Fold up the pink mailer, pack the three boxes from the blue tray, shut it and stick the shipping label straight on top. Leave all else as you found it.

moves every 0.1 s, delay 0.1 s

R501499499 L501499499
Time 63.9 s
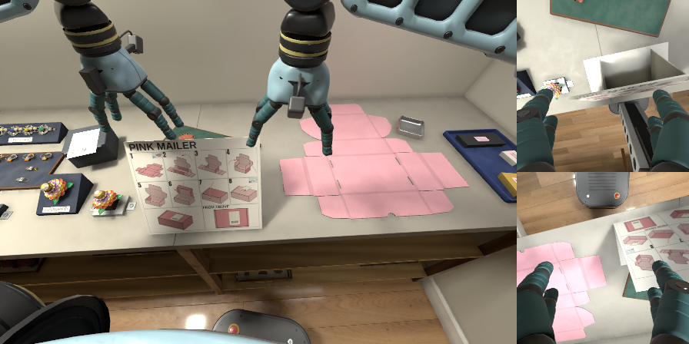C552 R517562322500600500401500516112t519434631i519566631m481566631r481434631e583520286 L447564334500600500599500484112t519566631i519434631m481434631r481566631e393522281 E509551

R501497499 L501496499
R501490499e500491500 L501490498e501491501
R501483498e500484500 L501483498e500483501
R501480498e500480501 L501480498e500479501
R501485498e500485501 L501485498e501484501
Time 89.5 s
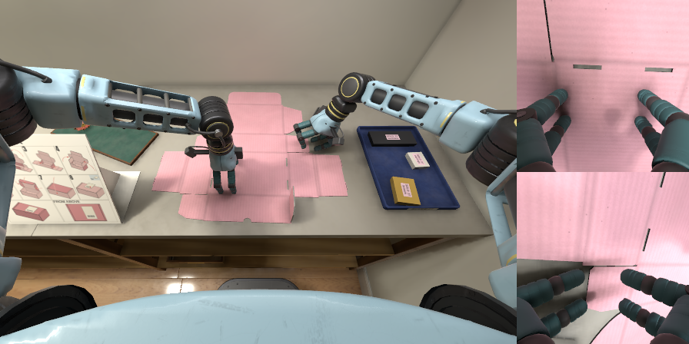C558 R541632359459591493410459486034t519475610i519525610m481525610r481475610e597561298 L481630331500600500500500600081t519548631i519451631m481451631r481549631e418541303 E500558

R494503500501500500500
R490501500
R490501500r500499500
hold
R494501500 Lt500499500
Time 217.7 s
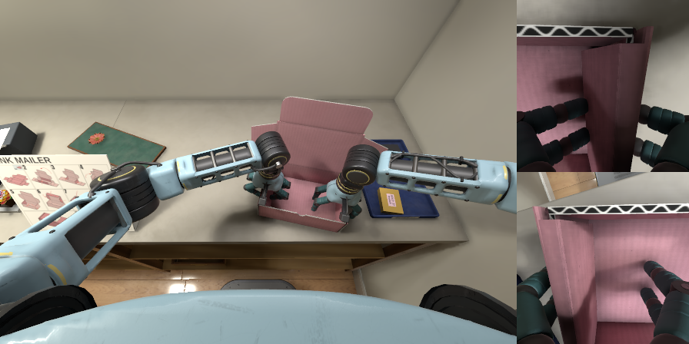C558 R560647315503600499403504523094t519446631i519556631m481556631r481446631e618564278 L509649326497600501403496523022t519518607i519480608m481480608r481518607e440589297 E500558

Rm500495502 Lt500497499i500507497m500507497r500494497
Ri500499500 Lt500496498i500507496m500508496
Li500508496r500493496
R500500499 Lm500508495r500492495
Lt500495497i500508495m500509495
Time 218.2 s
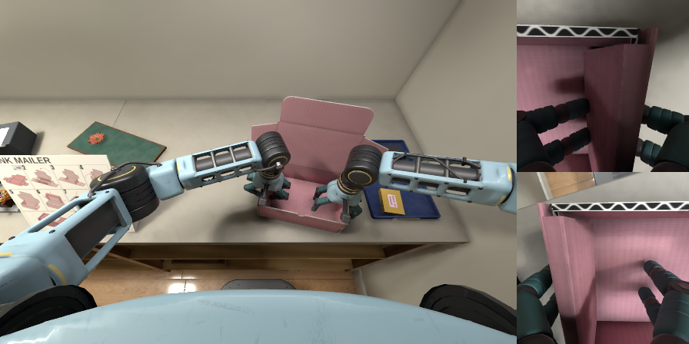C559 R560647314503600499403503523094t519446631i519555632m481554632r481446631e618563277 L509649326497600501403497523020t519518607i519482607m481481608r481518607e440589296 E500558

Rm500498500 Li500509495r500491494
Lt500495497m500509495r500491494
Ri500499499 Lr500491494
Lt500495496i500507495
R500502498499500498500m500500499 L499500500i500507495m500507495r500491494
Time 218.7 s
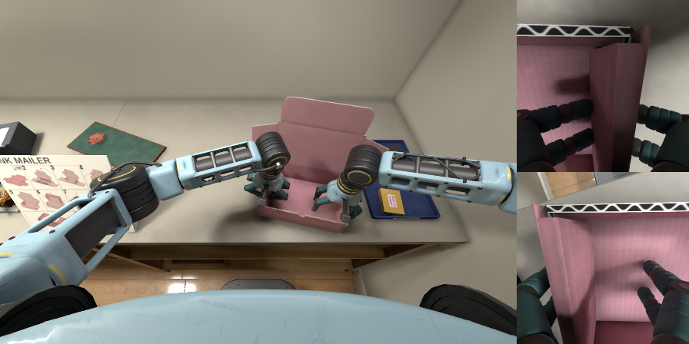C559 R560647314503600499403503523093t519446631i519554631m481552632r481446631e618563277 L509649326497600501403497522014t519515606i519486606m481486606r481515606e440589296 E500558

R501507498499500494500 L497501500501500502500m500507495
R501509497498500493500m500501499 L496501501501500504500t500496496i500507496m500507495r500491494
R501509497498500494500 L497501501501500505500t500496496
Ri500500501m500500501 L498501501501500505500i500507495m500507495
L499501500501500505500t500496496
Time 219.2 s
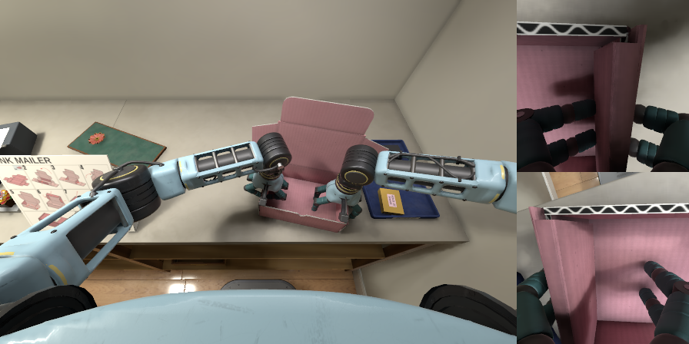C558 R560647314506600499403506523094t519446631i519556630m481554630r481446631e617564279 L508650327492600501403492522009t519513606i519488605m481488605r481512605e442589297 E500558

Ri500498502 L499501500501500504500t500492495i500510495m500510495r500488493
Ri500498502m500500502 Lt500490494i500510496m500510495r500487493
Lt500491494m500510496r500487493
Ri500498502 Li500510495m500510495r500487492
L500501500500501500500i500510494m500511494r500487491
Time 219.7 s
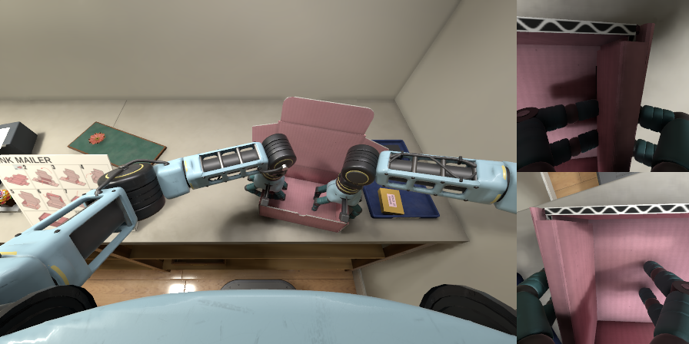C558 R560647315505600499403505523093t519446631i519555631m481554631r481446631e618564278 L508650327488599503403488522004t519510606i519491605m481490605r481510605e444589297 E500558

Lt500492493m500511493r500487490
hold
L500503500
L500508500500500501500
R501510498498499494500 L501513499
L501517499
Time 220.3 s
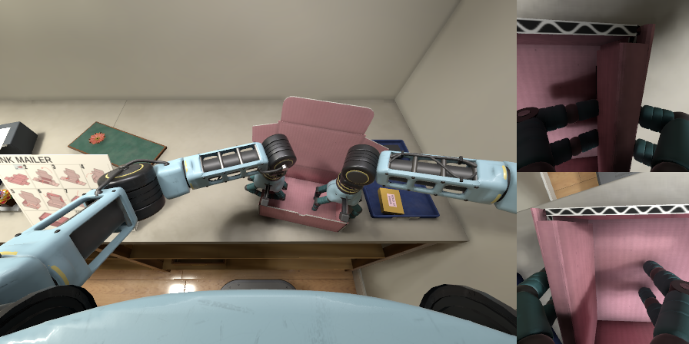C558 R561647315505600500403505524093t519446631i519555631m481554631r481446631e618564279 L508651328488599504403487522003t519510605i519491604m481491604r481510605e445589298 E500558

Rm500501500 L500519499t500492495i500511492m500511491
Ri500497501m500502500 L500519499
hold
Lt500492495i500510495m500510494r500487493
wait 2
L500518500t500493496i500508497m500509496r500489495
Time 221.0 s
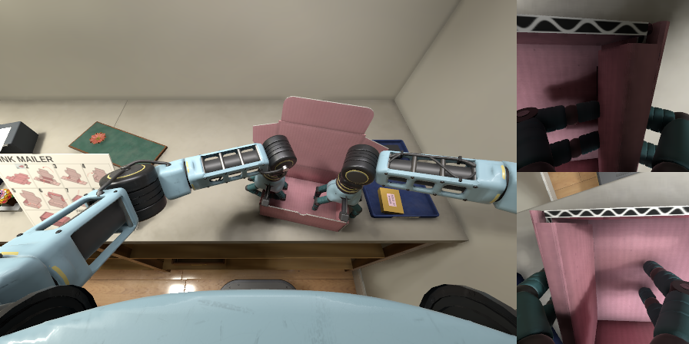C558 R561647315506600500403505524093t519446631i519555631m481554631r481446631e618564280 L509651328488599504403488522003t519511605i519492602m481492603r481511603e445589298 E500558

Rm500502500 L500520500t500495497i500505499m500506498r500491497
Lt500496499i500503501m500504500r500493499
Lt500497500i500502503m500502502r500495501
Ri500496502m500502500 Lt500498500i500500504m500501503r500495502
Lm500500504r500496501
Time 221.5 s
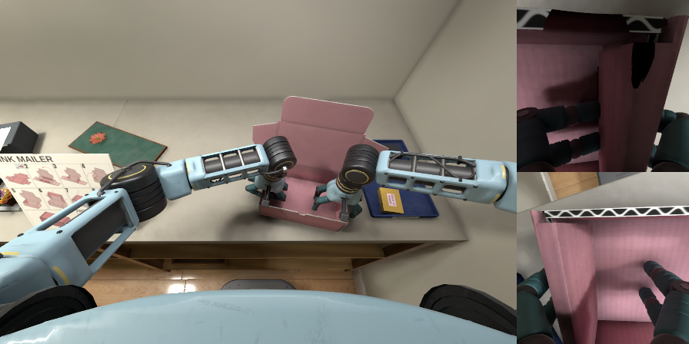C558 R561647315506600500403505524094t519446631i519555631m481554631r481446631e618564279 L509652328488599504403487522004t519512606i519492603m481492602r481512605e445589298 E500558

Lt500498500i500500503m500499503
Rm500502500 Li500500502
Lr500496500
Ri500495502 Lt500498500i500500501r500497500
L499508500t500499500i500500499m500501500r500499500
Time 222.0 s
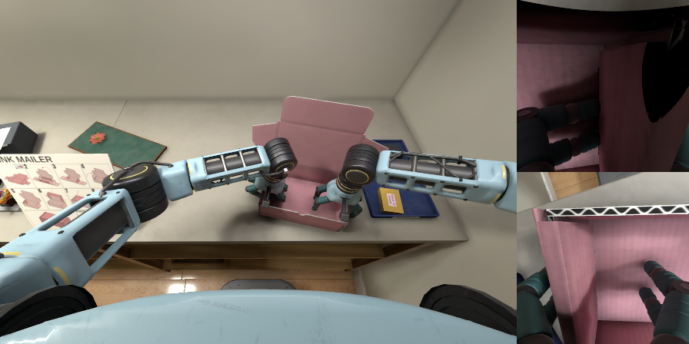C558 R561647315505600499403505524094t519446631i519556631m481554631r481446631e618564279 L508653328486599504403486522006t519513607i519491605m481491605r481513606e446589298 E500558

L499504500t500501500i500499500m500499500r500501500
Ri500494502 L499500501499501498500t500503500i500497500m500497500r500503500
R500508498 L499494501499501497500t500505500i500495500m500495500r500504500
R500495498 L498484500498500492500t500511501i500488502m500488502r500511502
R499479498498500495500 L498471499497500488500t500510502i500488504m500488504r500511503
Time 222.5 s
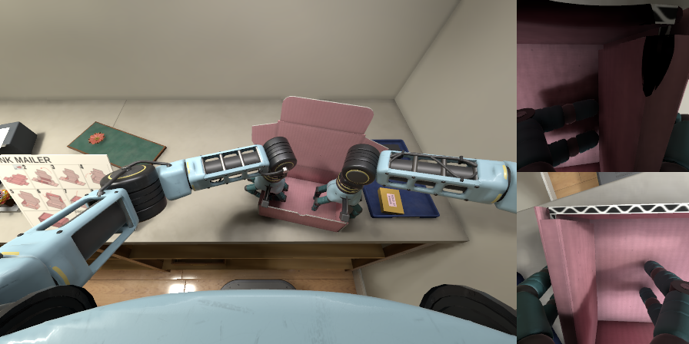C558 R560647314506600499403506523094t519446631i519556631m481555631r481446631e617563278 L508650327490599503403489523018t519519608i519485605m481485605r481518607e443589297 E500558

R500460498500500498500i500493501 L499459497497500489500t500506502i500490504m500490504r500507503
R503448496501501503500i500500499m500499500 L497450494498500493500r500502501
R513450493502502505500i500503498m500498500 L491448492498500495500
R524456491501505505500i500504499 L482449492498500496500
R536466490501508502500 L470454492498500495500
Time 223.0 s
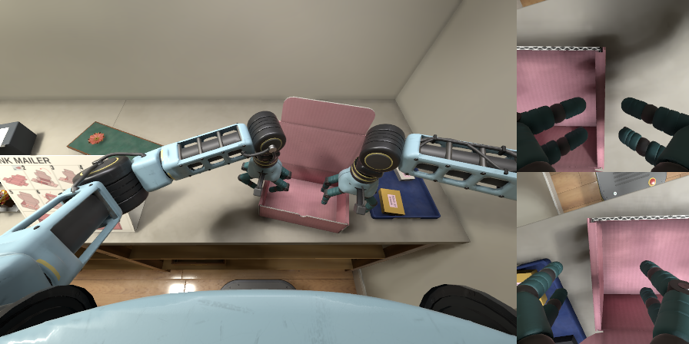C558 R565627312502600500403502526091t519446631i519553631m481555631r481446631e624556269 L506629324503600500403503523033t519525610i519476609m481476609r481525609e433585298 E500558

R545472489500511501500 L460457491498500493500i500499500
R549476489500513500500 L455459490498500492500
R550478490500514499500 L453460489497502492500
R544479501500517499500 L451463490496512493500e451478486
R537480514500520499500 L449467491495522494500e452472485
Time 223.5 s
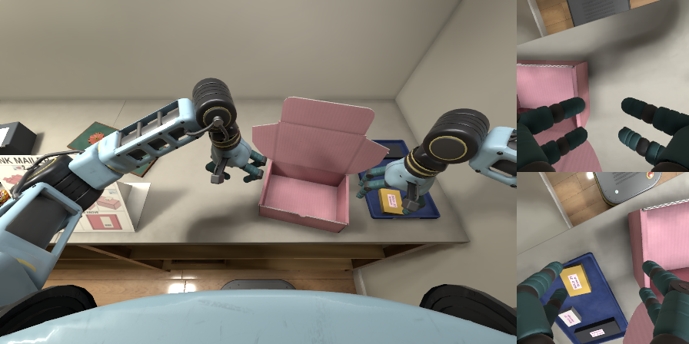C558 R586616309501600500411501545092t519446631i519554631m481554631r481446631e630551248 L487611321515599497405515527034t519525610i519475609m481476609r481525609e412579293 E500558

R531481524500522500500 L447469493494529494500e455467484
R528481527500522499500 L447469494494532493500e462470482
R528481527500522499500 L447469493494533493500e467471481
R529481526501523499500 L447469492494533493500e472472481
R529481525501523499500 L447469492494532494500e474468481
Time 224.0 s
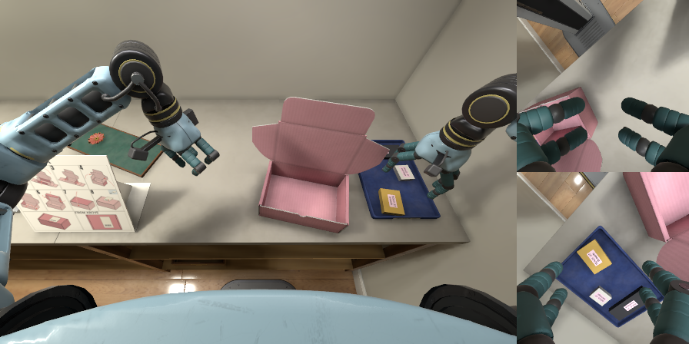C559 R601606322501600499434501575092t519446631i519554631m481554631r481446631e630550251 L461595317519596479434529569034t519525610i519475609m481476609r481525609e394566284 E500558

R527482523501521499500 L451470493494530494500e479469483
R518487517501514499500 L466479495496521496500e487477489
L483490497498511498500
hold
hold
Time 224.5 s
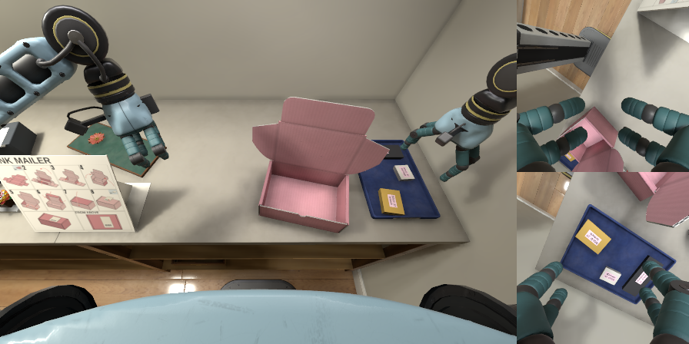C559 R607602328502600499447501585092t519446631i519554631m481554631r481446631e629550254 L451588315518594471453534581034t519525610i519475609m481476609r481525609e388557279 E500558

hold
hold
hold
L498500499
hold
hold
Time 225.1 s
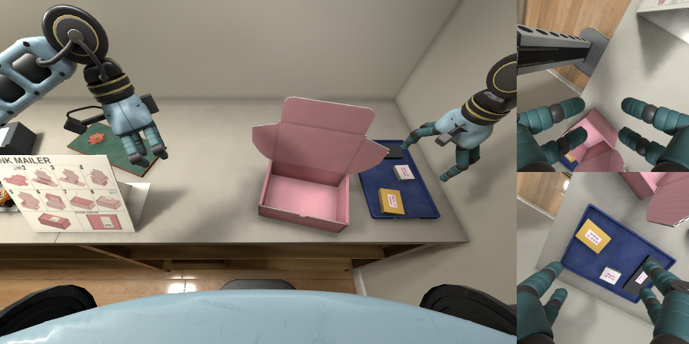C559 R607602327502600500447501585092t519446631i519554631m481554631r481446631e629550254 L450588315518594470453534581034t519525610i519475609m481476609r481525609e388557279 E500558

hold
Li500500501m500499501r500501501
Lt500505507i500495507m500494507r500505507
Lt500517516i500482517m500482517r500518517
Lt500530520i500468520m500468520r500532520
Lt500532514i500469515m500469515r500531515
Li500475506m500475506r500525506
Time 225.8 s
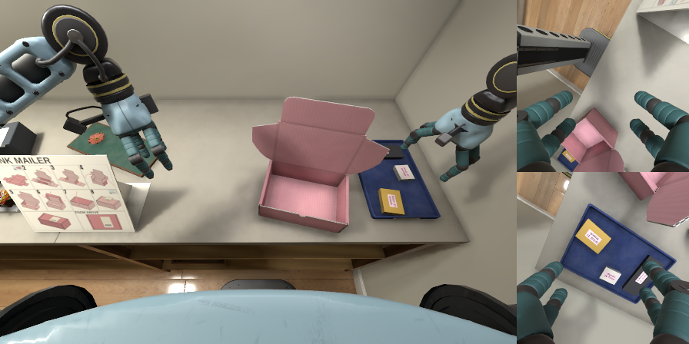C559 R607602327502600500447501585092t519446631i519554631m481554631r481446631e629550254 L450588315518594470453534581092t519555631i519447630m481447630r481553630e388557279 E500558

Lt500510500
Lt500504500
Lt500502500
Lt500501500
Rt500498501i500502500m500502500r500497501
Rt500494501i500506500m500506500r500494501
Rt500491500i500509500m500509500r500491500
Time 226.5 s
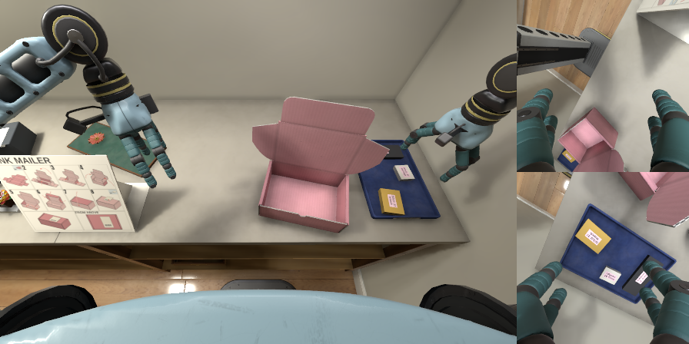C559 R607602327502600500447501585097t519443632i519556631m481557631r481443631e629550254 L450588315518594470453534581112t519566631i519434631m481434631r481566631e388557279 E500558

Rt500491500i500510500m500509500r500491500
Rm500506500
Rt500498500
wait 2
R500500499 L499501499
R500504499e500504501 L499505499e501505501
